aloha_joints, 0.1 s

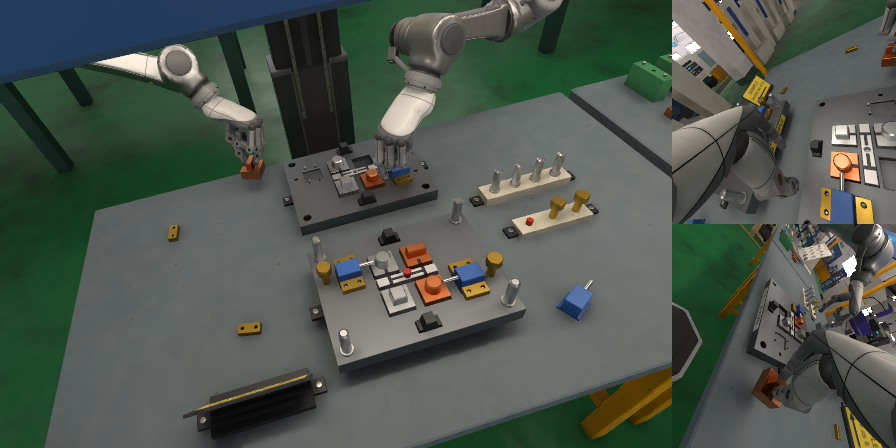R joints 16 76 -88 137 -22 -37 39, 313 -224 84, 28 -11 -95, 37 93 0, 0, tips 17 39 134, 17 62 135, 7 49 69, -11 46 61. L joints 29 39 -57 124 31 -64 24, 498 51 122, 0 -2 -100, -61 79 -1, 30, tips 13 -19 134, 16 -83 136, 7 -47 80, -11 -43 71. Torso joints 870. Base. Camera 1077 -161 643, -67 9 -74, 26 96 -11
[0.498, 0.677, -1.001, 2.159, 0.542, -1.124, 0.413, 0.29, 0.013, -0.019, 0.134, 0.016, -0.083, 0.136, 0.007, -0.047, 0.080, -0.011, -0.043, 0.071, 0.284, 1.321, -1.529, 2.399, -0.387, -0.646, 0.688, 0.00, 0.017, 0.039, 0.134, 0.017, 0.062, 0.135, 0.007, 0.049, 0.069, -0.011, 0.046, 0.061, 0.870, 0.000, 0.000, 0.000]

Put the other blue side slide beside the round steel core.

[0.503, 0.672, -0.932, 2.102, 0.516, -1.156, 0.501, 0.29, 0.013, -0.019, 0.134, 0.016, -0.083, 0.135, 0.007, -0.047, 0.081, -0.011, -0.043, 0.071, 0.522, 1.298, -1.695, 2.411, -0.193, -0.529, 0.447, 0.00, 0.020, 0.069, 0.120, 0.023, 0.033, 0.120, 0.007, 0.049, 0.069, -0.011, 0.046, 0.061, 0.870, 0.000, 0.000, 0.000]
